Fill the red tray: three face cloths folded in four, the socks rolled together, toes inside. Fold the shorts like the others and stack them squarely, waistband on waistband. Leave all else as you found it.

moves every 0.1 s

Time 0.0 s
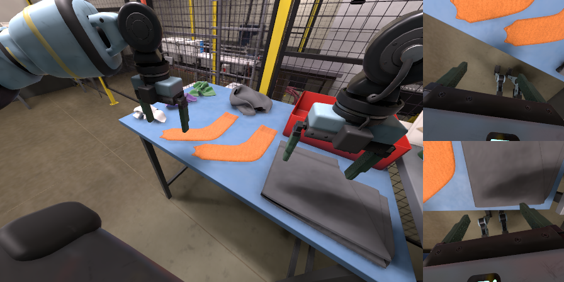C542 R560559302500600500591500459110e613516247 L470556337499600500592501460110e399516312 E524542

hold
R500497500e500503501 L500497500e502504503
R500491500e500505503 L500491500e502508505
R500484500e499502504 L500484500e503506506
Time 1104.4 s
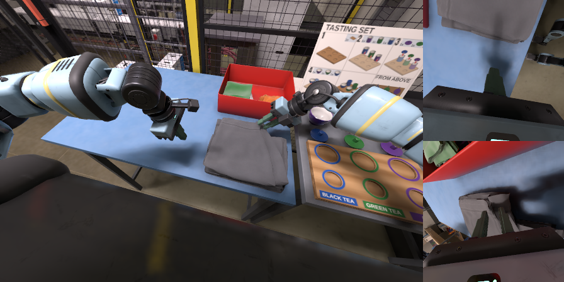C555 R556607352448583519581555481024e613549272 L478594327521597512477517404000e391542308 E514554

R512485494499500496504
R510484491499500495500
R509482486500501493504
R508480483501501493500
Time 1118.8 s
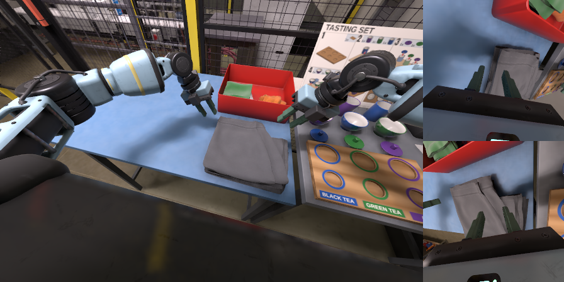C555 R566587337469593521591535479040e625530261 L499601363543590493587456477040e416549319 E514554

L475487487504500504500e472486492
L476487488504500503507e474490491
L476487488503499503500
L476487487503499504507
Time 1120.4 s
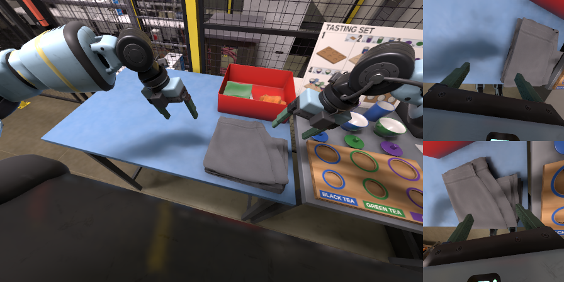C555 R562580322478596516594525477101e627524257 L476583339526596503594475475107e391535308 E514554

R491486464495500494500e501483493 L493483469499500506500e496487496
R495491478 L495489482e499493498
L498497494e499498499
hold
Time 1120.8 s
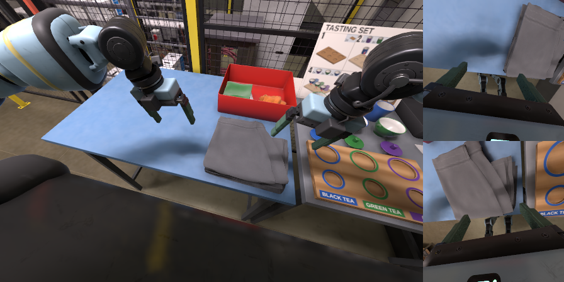C555 R560576311483598512595519476110e628519255 L474578330521598503595480476110e389532307 E514554

hold
hold
hold
hold
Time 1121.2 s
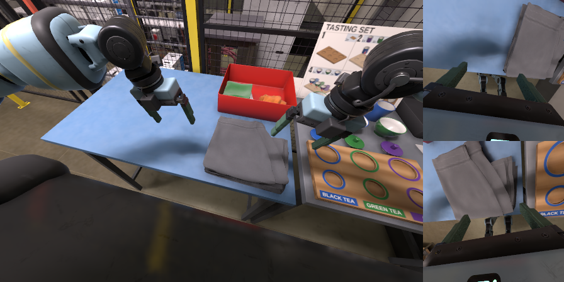C555 R560576312483598512595520476110e628519255 L474578330521598503595480476110e389532307 E514554

L500500500
hold
hold
hold
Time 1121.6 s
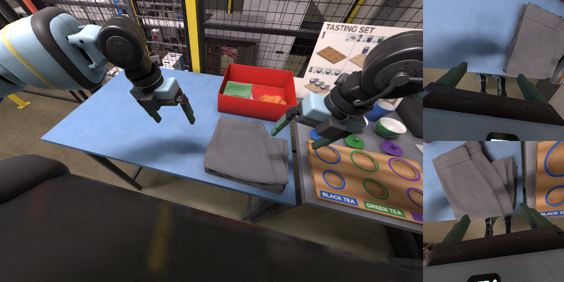C555 R560576312483598512595520476110e628519255 L474578330521598502595480475110e389532306 E514554

hold
hold
hold
hold
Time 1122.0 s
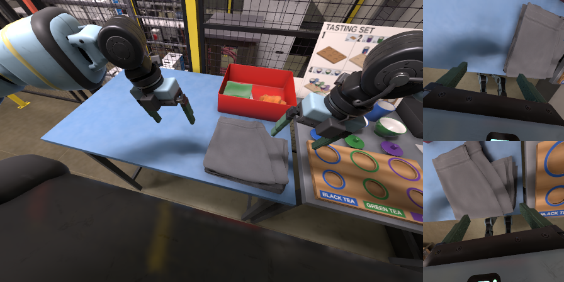C555 R560576312483598512595520476110e628519255 L474578330521598502595480475110e389532306 E514554

done
